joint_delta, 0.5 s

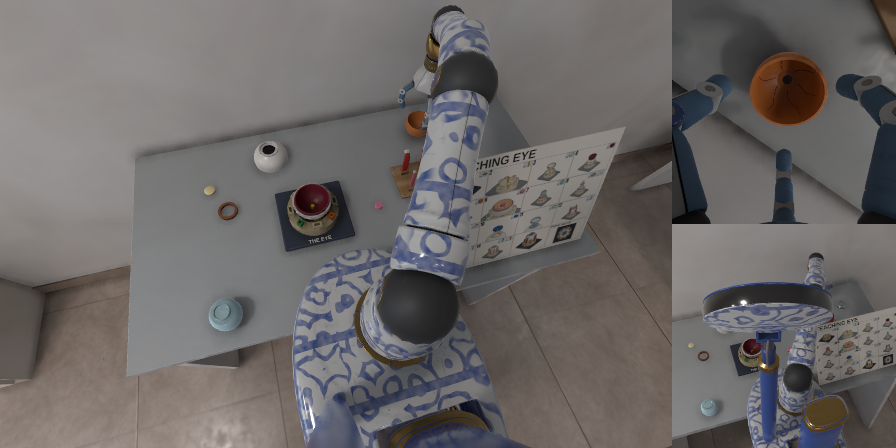R joints 31 66 9 47 -9 68 -130, 619 -294 81, -1 0 -100, -28 96 0, 100, tips 0 -58 147, 50 29 147, -50 29 147. Torso joints 579. Base. Head -15 64. Camera 0 135 762, 42 -11 -90, -26 -97 0

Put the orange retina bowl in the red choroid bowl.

R504508498534495457499482t500511500i488493500m513493500 B500500500 E500500
